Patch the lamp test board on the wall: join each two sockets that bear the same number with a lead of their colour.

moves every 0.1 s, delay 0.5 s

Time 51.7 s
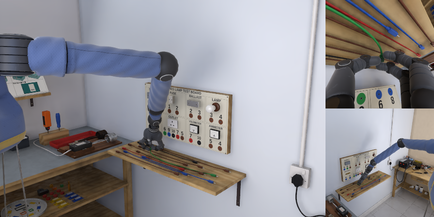C514 R480681728491584554404478519000t500491658i515517661m485501658e497543593

R502449520496517491500e481476535
R503452523496517491500e476480541
R503457524496517491500e470484546
R502466523496518491500e464491550
R501474521497517491500e462496548
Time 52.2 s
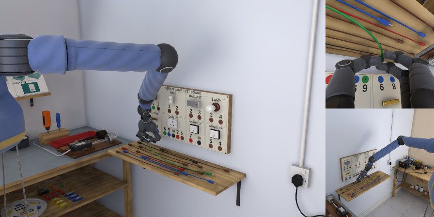C514 R478666729512585551410489541000t500492657i515517662m485500657e496533596

R499485512498510494500
R499493503499504497500
hold
hold
hold
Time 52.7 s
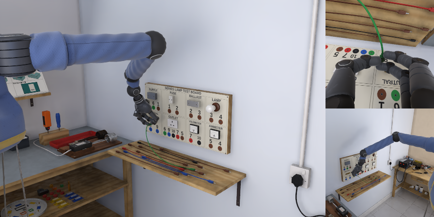C514 R481643740539584537426504568000t500492657i515517662m485500657e483522616

hold
R492483510499499499500
R487468519
R484462523498499500500
R486466521498499500500
